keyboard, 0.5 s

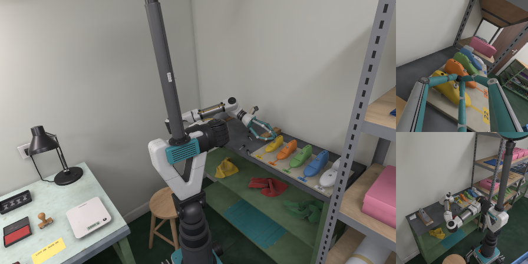R 357 739 1191, 68 35 -64, -70 6 -71, 7, tips 0 -20 200, 6 2 198, -3 2 198. Base. Camera 813, -4 49 87, 100 9 0

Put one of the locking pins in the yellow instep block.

> z19 thumb 0 -23 4 index 16 17 5 middle -15 16 4
